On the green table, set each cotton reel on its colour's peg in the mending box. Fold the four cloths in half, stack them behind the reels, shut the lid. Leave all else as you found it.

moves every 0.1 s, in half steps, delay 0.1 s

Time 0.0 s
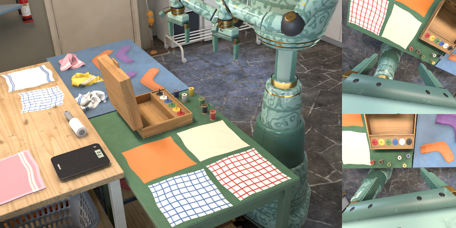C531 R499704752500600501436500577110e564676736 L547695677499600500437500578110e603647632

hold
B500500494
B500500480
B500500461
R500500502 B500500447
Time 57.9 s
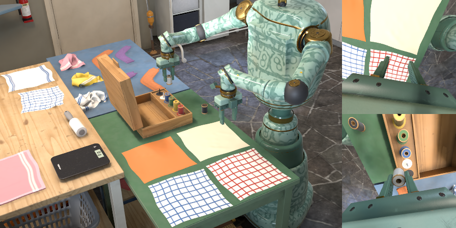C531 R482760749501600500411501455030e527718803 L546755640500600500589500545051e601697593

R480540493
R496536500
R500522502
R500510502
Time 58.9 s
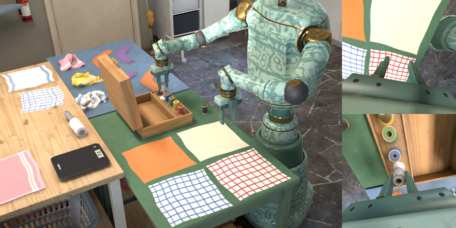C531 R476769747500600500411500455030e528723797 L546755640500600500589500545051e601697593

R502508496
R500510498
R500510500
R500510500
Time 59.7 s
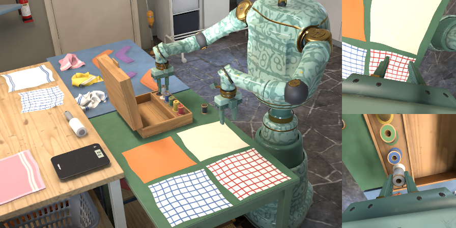C531 R476773747500600500411500455030e529725795 L546755640500600500589500545051e601697593

R502510500
R502510500
R502510500
R500510500
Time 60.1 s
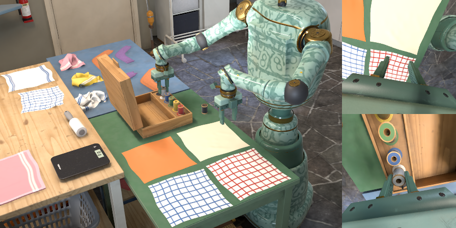C531 R476776747500600500411500455030e529726795 L546755640500600500589500545051e601697593

R500512500
R500512500
R502510500
R502510500
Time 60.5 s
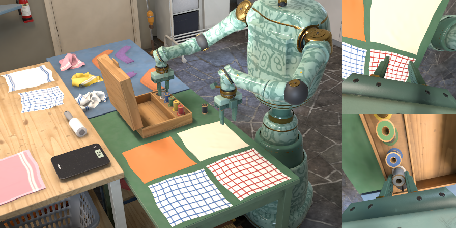C531 R476778747500600500411500455030e530727794 L546755640500600500589500545051e601697593

R500510500
R500498500
hold
hold
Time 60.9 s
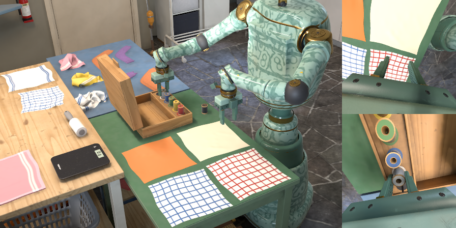C531 R476779747500600500411500455030e530727794 L546755640500600500589500545051e601697593

hold
hold
hold
R502500500500500500514
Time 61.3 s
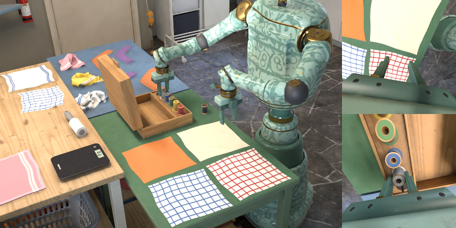C531 R476778747500600500411500455030e530727794 L546755640500600500589500545051e601697593

hold
hold
R500496500
R500486500
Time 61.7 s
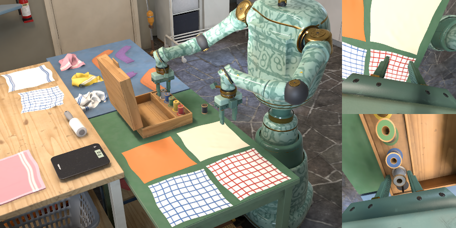C531 R476779747500600500411500455044e530727795 L546755640500600500589500545051e601697593

R500474500
R500460500
R502450500
R502454500
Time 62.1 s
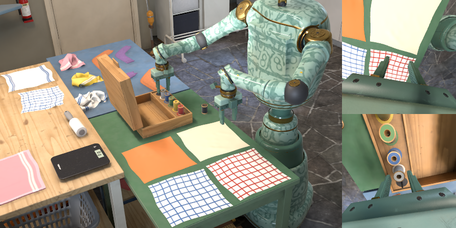C531 R476771747500600500411500455044e528724796 L546755640500600500589500545051e601697593

R502466502
R502482500
hold
hold
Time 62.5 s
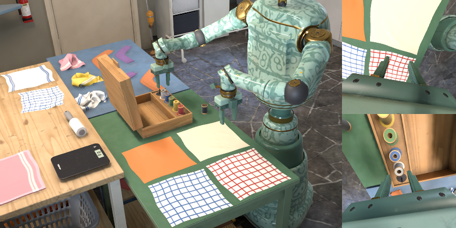C531 R476766747500600500411500455044e527722797 L546755640500600500589500545051e601697593

hold
R508498497500500500503
R518498493
R537498486
R553498479
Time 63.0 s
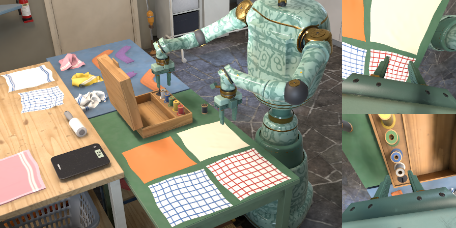C531 R478766746500600500411500455047e527722798 L546755640500600500589500545051e601697593

R568496472
R576496471
R580496469500500498503
R580496469e508506504
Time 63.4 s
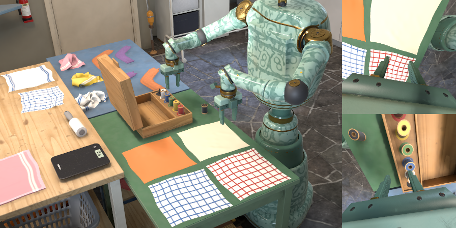C531 R493766740499600500411500455047e529722802 L546755640500600500589500545051e601697593

R580496467
R580496467
R580496467
R578498469
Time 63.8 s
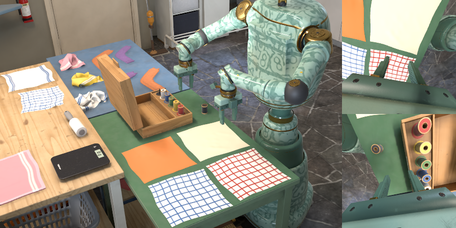C531 R507765734500600500411500455050e530723801 L546755640500600500589500545051e601697593

R580504469
R574514471498500500503
R560536476e521538481
R541560483500500498500e537550484
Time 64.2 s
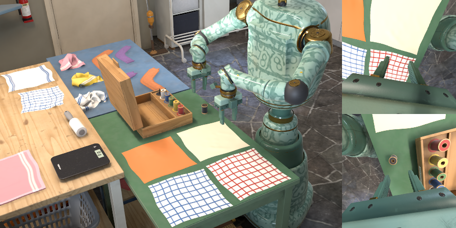C531 R525767727499600500411499455053e531727797 L546755640500600500589500545051e601697593

R523576491e547552491
R506580498
R500576500
R498564500
